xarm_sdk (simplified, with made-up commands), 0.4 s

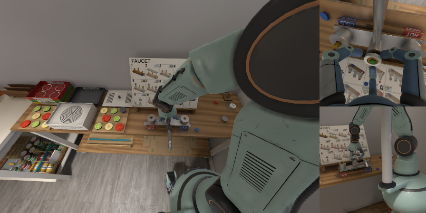R 360 112 119, 23 -17 -96, 53 85 -2, 45, tips 0 -33 134, 22 14 132, -29 16 134. Base. Camera 42 201 689, 56 -6 -82, -12 -99 0
arm.set_servo_cartesian([359.6, 112.1, 119.0, -178.8, 16.4, 148.5])
arm.set_gripper_position(272)
arm.move_thumb(0.0, -33.1, 133.7)
arm.move_index(22.4, 13.6, 132.1)
arm.move_middle(-28.6, 16.3, 133.8)
base.move(0.0, 0.0, 0.0)

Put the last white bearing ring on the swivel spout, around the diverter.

arm.set_servo_cartesian([359.7, 113.1, 118.4, -178.4, 16.7, 148.5])
arm.set_gripper_position(408)
arm.move_thumb(0.0, -34.1, 135.7)
arm.move_index(49.6, 28.3, 144.2)
arm.move_middle(-30.6, 17.3, 135.7)
base.move(-0.1, -0.1, 0.0)
